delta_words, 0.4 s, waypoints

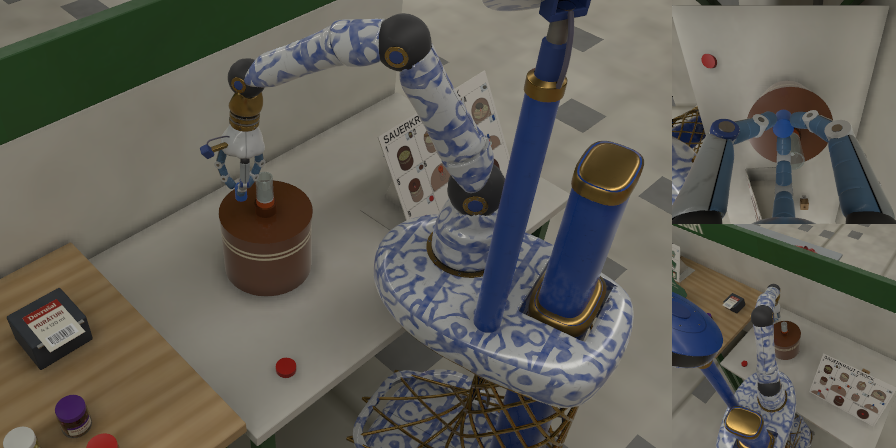R -178 1071 1239, -11 99 -9, -23 6 97, 21, tips 0 -18 147, 15 8 146, -17 10 146. Base. Camera 1381, 2 69 72, 100 -2 0

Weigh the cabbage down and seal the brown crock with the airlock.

R right 39 up 30 away 57 tipaway 0 close 15t500504499i495496497m505497497 B500500500
